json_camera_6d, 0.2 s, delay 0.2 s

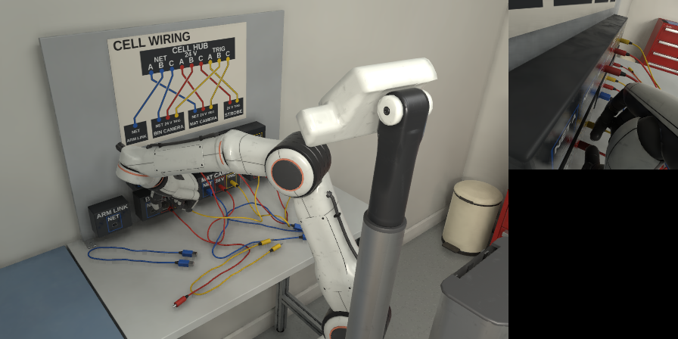R -245 108 1293, -25 67 70, 78 -29 56, 1, tips 23 50 155, 26 82 157, 9 64 89, -14 62 79, -31 59 72. Base. Camera 772, 1 -88 -47
{"arm": {"position": [-0.245, 0.108, 1.293], "rotation": [-0.576, -0.686, 0.445, 0.777, -0.290, 0.559], "gripper": 0.001, "thumb": [0.023, 0.050, 0.155], "index": [0.026, 0.082, 0.157], "middle": [0.009, 0.064, 0.089], "ring": [-0.014, 0.062, 0.079], "little": [-0.031, 0.059, 0.072]}, "base": [0.000, 0.000, 0.000]}

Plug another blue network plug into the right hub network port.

{"arm": {"position": [-0.199, 0.112, 1.230], "rotation": [-0.428, -0.725, 0.540, 0.879, -0.196, 0.434], "gripper": 0.011, "thumb": [0.024, 0.043, 0.154], "index": [0.025, 0.090, 0.156], "middle": [0.009, 0.063, 0.103], "ring": [-0.014, 0.059, 0.089], "little": [-0.030, 0.057, 0.081]}, "base": [0.000, 0.000, 0.000]}
